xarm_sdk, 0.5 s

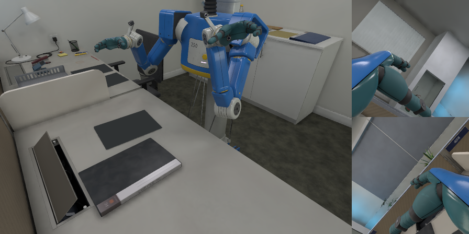R 530 -195 406, 61 79 7, 80 -60 -5, 96, tips 15 -12 123, 21 106 124, 4 106 125. L 492 375 527, 94 34 2, 33 -88 -33, 96, tips 15 12 123, 21 -106 124, 4 -106 125. Camera 1031 666 669, -60 -57 -57, -67 74 -2
right.set_servo_cartesian([530.0, -194.6, 406.0, -38.2, -84.9, -89.0])
right.set_gripper_position(850)
right.move_thumb(15.0, -12.0, 123.1)
right.move_index(21.2, 105.6, 124.3)
right.move_middle(4.0, 106.3, 125.3)
left.set_servo_cartesian([492.3, 375.0, 526.8, -85.8, -70.6, -73.9])
left.set_gripper_position(850)
left.move_thumb(15.1, 11.9, 123.1)
left.move_index(21.2, -105.6, 124.3)
left.move_middle(4.1, -106.1, 125.3)

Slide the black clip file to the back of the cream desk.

right.set_servo_cartesian([529.8, -194.6, 408.5, -37.5, -84.9, -89.8])
left.set_servo_cartesian([492.1, 374.8, 529.6, -85.5, -70.7, -74.2])
